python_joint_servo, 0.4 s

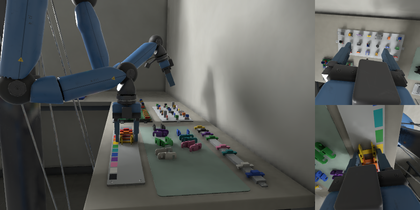R joints -27 -18 121 0 -103 110, 296 -108 20, 0 0 -100, -99 -11 0, 54. L joints 23 8 122 0 -105 -23, 492 391 182, 39 16 -91, 3 -99 -16, 94. Torso joints 761. Base. Camera 368 -916 278, 4 98 -17, 100 -4 2
right.servo_j([-0.463, -0.314, 2.115, -0.001, -1.800, 1.925])
right.gripper.move(0.054)
left.servo_j([0.403, 0.138, 2.130, 0.001, -1.835, -0.402])
left.gripper.move(0.094)
torso.move(0.761)
base.move(0.000, 0.000, 0.000)

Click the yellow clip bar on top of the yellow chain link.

right.servo_j([-0.463, -0.313, 2.138, -0.002, -1.824, 1.925])
right.gripper.move(0.056)
left.servo_j([0.402, 0.138, 2.129, 0.001, -1.834, -0.402])
